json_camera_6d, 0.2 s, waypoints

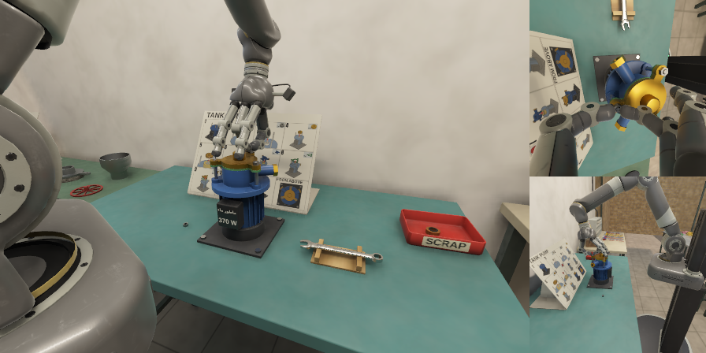R -36 -66 642, -8 99 12, -46 7 -88, 6, tips 0 -16 157, 30 95 176, 0 13 160, -30 95 176. Camera 371, -2 -93 -36
{"arm": {"position": [-0.036, -0.066, 0.642], "rotation": [0.882, 0.131, -0.453, -0.464, 0.071, -0.883], "gripper": 0.006, "thumb": [0.000, -0.016, 0.157], "index": [0.030, 0.095, 0.176], "middle": [0.000, 0.013, 0.160], "ring": [-0.030, 0.095, 0.176]}}

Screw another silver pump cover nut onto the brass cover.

{"arm": {"position": [-0.036, -0.065, 0.641], "rotation": [0.872, 0.127, -0.473, -0.484, 0.070, -0.872], "gripper": 0.000, "thumb": [0.000, -0.010, 0.154], "index": [0.030, 0.095, 0.176], "middle": [0.000, 0.005, 0.156], "ring": [-0.030, 0.095, 0.177]}}
